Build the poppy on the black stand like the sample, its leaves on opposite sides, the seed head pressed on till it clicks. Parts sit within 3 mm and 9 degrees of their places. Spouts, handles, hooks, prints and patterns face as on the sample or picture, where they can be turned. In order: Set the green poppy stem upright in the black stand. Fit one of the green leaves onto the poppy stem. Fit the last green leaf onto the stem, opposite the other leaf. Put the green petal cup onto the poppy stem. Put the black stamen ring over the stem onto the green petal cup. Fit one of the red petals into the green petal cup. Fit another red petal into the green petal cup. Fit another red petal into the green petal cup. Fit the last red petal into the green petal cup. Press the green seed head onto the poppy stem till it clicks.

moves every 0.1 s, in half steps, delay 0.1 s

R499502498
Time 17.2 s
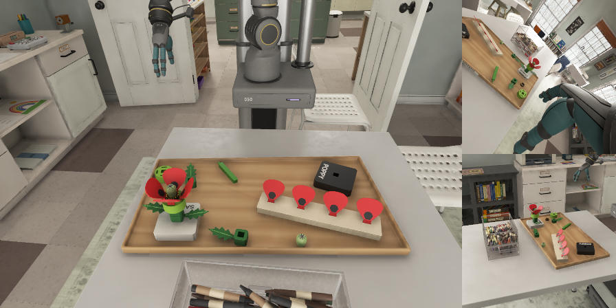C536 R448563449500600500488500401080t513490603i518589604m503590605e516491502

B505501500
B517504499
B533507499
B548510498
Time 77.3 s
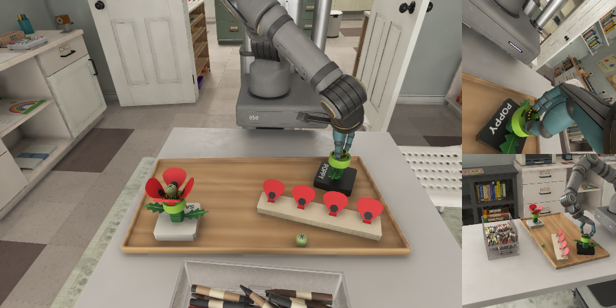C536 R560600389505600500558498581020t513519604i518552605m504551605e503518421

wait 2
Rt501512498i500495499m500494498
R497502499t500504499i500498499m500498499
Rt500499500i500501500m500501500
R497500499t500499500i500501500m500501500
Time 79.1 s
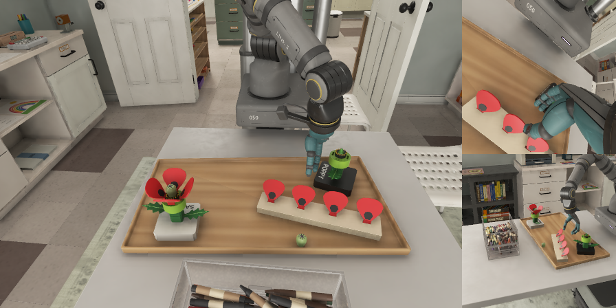C536 R537603373484589458534545583036t513515605i518564605m504564606e504510428

R490538491
hold
hold
hold
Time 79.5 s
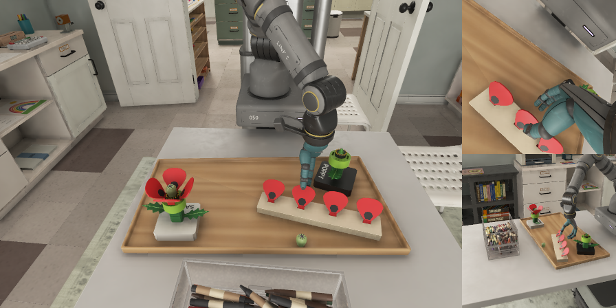C536 R535609371483585450529553580036t513515605i518564605m504564606e505511426

hold
R499506496496500501500t500505500i500495500m500494500
R498508494494500502500
R496514491489500504500t500505500i500495500m500494500
R496518489485500506500t500505500i500495500m500494500
R493520488483500507500t500504500i500495500m500494500
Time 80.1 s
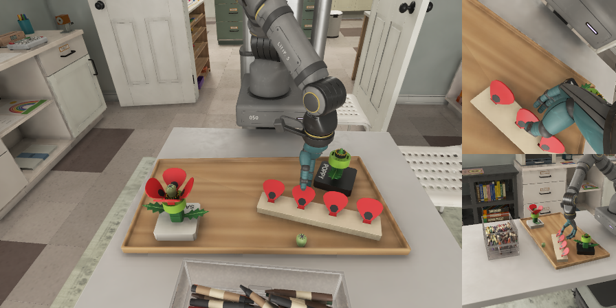C536 R535610370482583447528556578027t513519605i518559605m504558606e506511426

R493520488483500507500t500504500i500495500m500494500
R495518487485500506500t500505500i500495500m500494500
R496518489485500506500i500495500m500494500
R496516491486500503500t500505500i500495500m500494500
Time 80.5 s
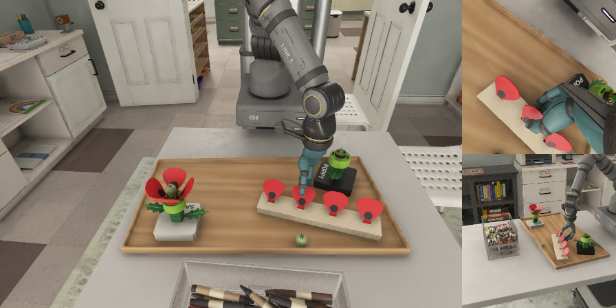C536 R534613367478577440526564572016t513524605i518553605m504552606e508510426

R497512493490500502500t500505500i500494500m500494500
Rt500505500i500494500m500494500
R499504498498500501500t500505500i500494500m500495499
Rt500505500i500494500m500497499
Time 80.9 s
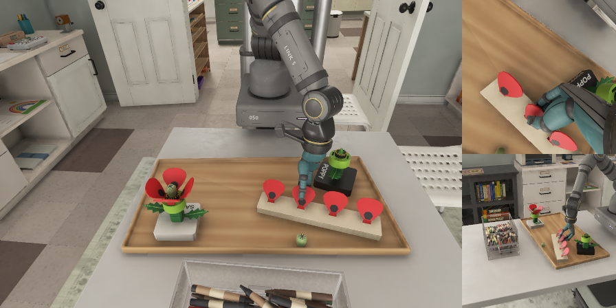C536 R533614366477572435524569568004t513529605i518547606m504545606e510510426

Rt500503499i499498499
Rt500507497i499496497m500496498
Rt501512495i499494496m500495497
Rt501514494i499493496m500494497
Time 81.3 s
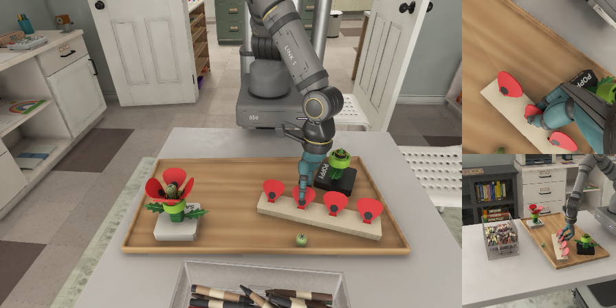C536 R533614366477572435524569568000t513531605i518543606m504543606e510510426

Rt501514495
R500498500
R500490500
R501476502i500492497
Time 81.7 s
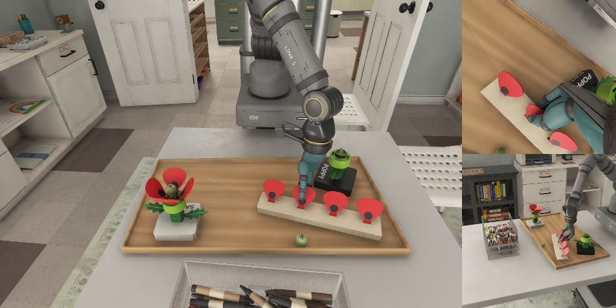C536 R533614366477572435524569568000t513532604i517543605m503542605e510510426

R504462505500502500500
R516444518502504499500
R529428529504506499500
R546416546507508497500
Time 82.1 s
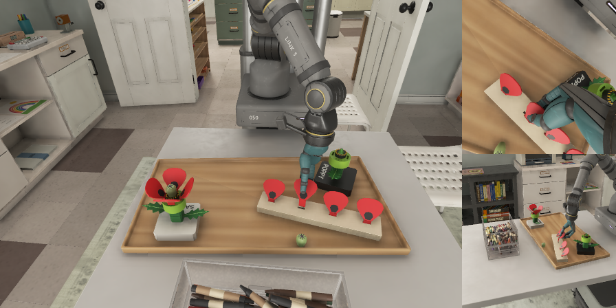C536 R534608367476572435525569568000t513533604i517543605m503542605e510507429

R561412558509510496500
R572414568511510496500
R577420575511510496500
R581432580511510496500
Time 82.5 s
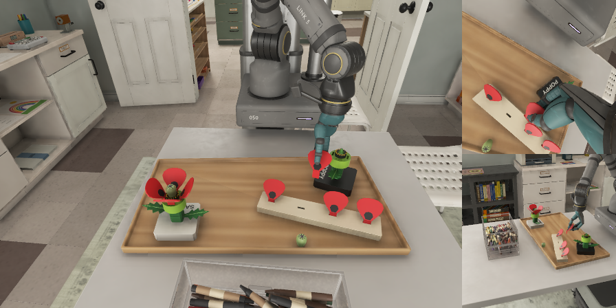C536 R543594376475575439530566569000t513533604i517543605m503542605e514499439

R584448581511512496500
R579482576509512496500
R569512565509510496500
R548534546507508495500
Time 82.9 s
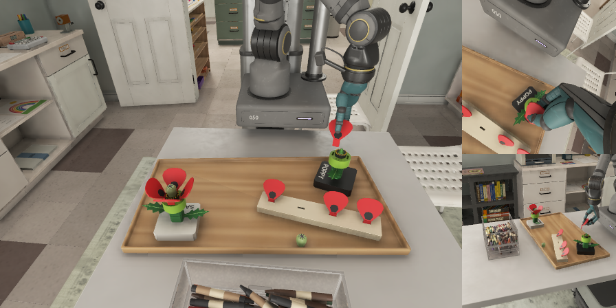C536 R557584389472579446536561571000t513533604i517543605m503542605e521494448

R527540526507506495500t500512496
R511530511
R503518503
hold
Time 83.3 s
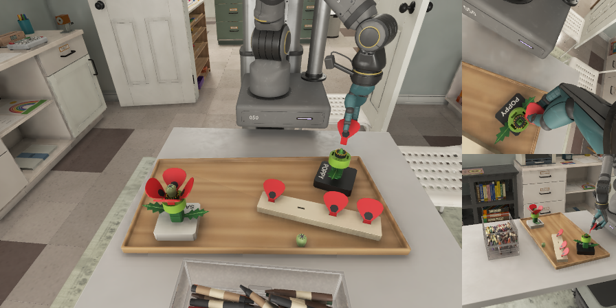C536 R564589396472582450540558571000t513533604i517543605m503542605e521495445

hold
hold
R499506498502498499500
R497508499503494501500
R497514497505488502500
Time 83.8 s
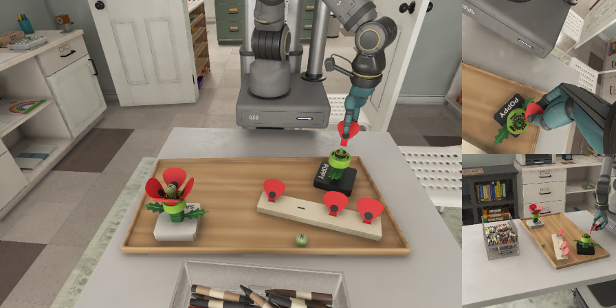C536 R564590396472582450540557572000t513533604i517543605m503542605e521496445

R497518497507486502500
R497520497507486502500
R497520497504490500500
R497518499503494501500
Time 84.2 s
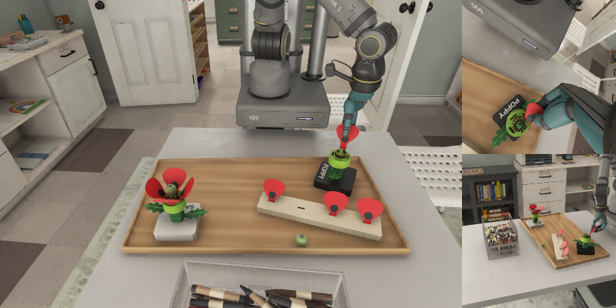C536 R564592396475584451533555577000t513533604i517543605m503542605e520497441

R499516498
R499516498
R499516498
R497520499
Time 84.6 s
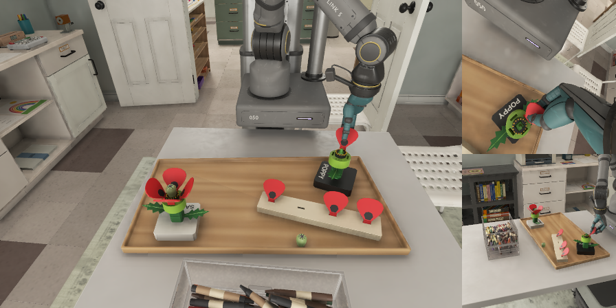C536 R564595396476584451532554578000t513533604i517543605m503542605e520498439

R497520497
R496520495
hold
R496514495
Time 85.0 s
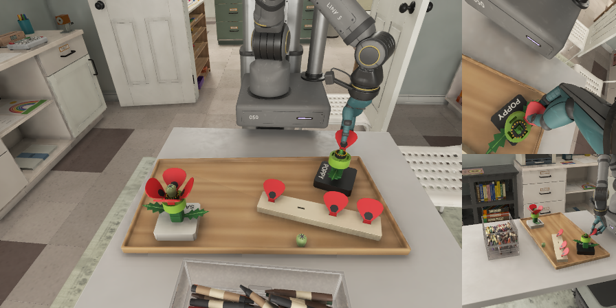C536 R564597396476584451532554578000t513533604i517543605m503542605e520499438

hold
hold
hold
R496512491
R496514489
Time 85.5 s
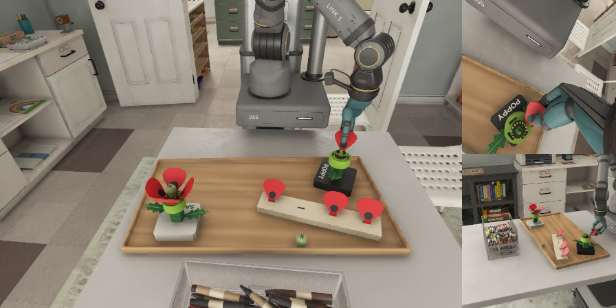C536 R564597396476584451532554578000t513533604i517543605m503542605e520499437

R494516485
R492516486
hold
R494514491t499512495i500493497
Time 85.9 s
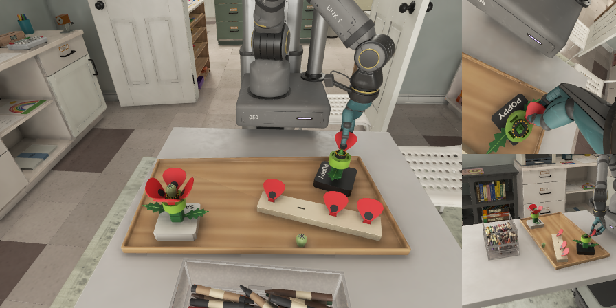C536 R563598395476584451532554578000t513533604i517543605m503542605e520500436

Rt501513495
hold
hold
R495508493t501510497i499495498m501497499
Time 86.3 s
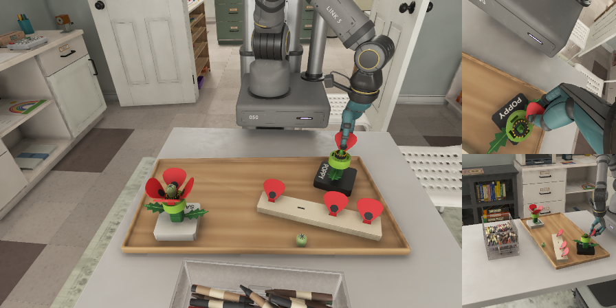C536 R563598395476584451532554578000t513532604i518542605m503541605e520500436

R495504493t500503499i499498500m500499500
R495502493t500499500i500501500m500501500
Rt500499500i500501500m500501500
R500496500t500499500i501502500m500502500
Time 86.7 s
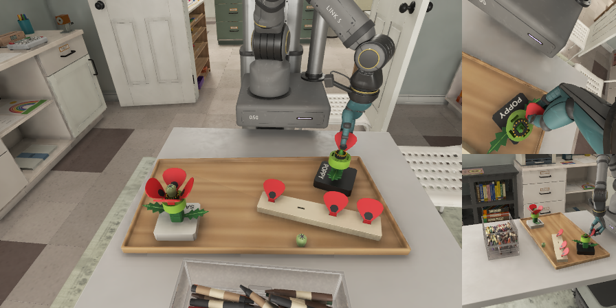C536 R563598394476584451532554578000t513531604i518543605m503542605e520500436

R503484507t500498500i500503500m500503500
R510462520t500494500i500508500m499509500
R514444529t500490500i500512500m500511500
R516430519t500493500i500510500m500512500
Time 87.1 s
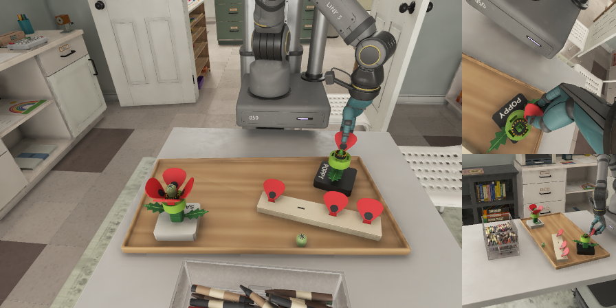C536 R564595395476584451532554578005t513528604i518546605m503545605e520499438

R516428498501498497500
R515450457501496497500i499503500
R514482421500494496500
R510526395
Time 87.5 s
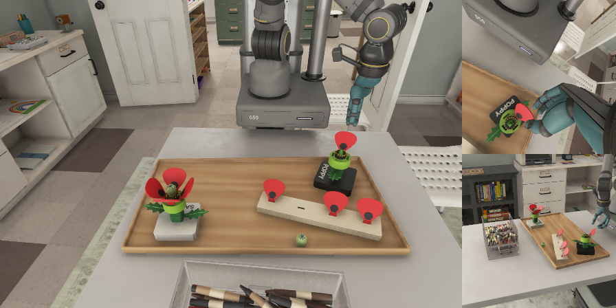C536 R567583396477584451532554578022t513521604i518556605m503557605e521495445

R507558386501496497500
R503582387501496497500
R500594390499494496500
R498600397499494496500
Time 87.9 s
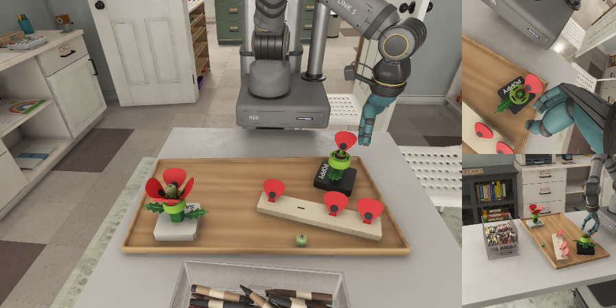C536 R568589378480585452530552580023t513521604i518557605m503557605e521506428

R496596407
R496580429499496498500
R495558450
R498534473
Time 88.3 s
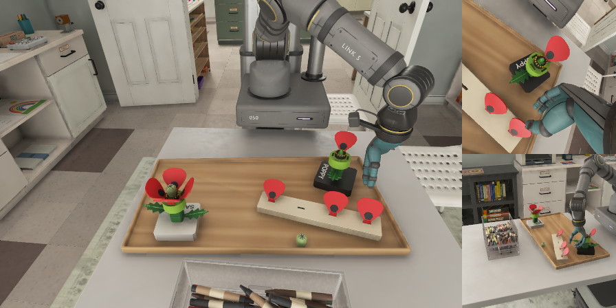C536 R568605362482586451529552581023t513521604i518557605m503557605e523520415

hold
hold
hold
R498502501
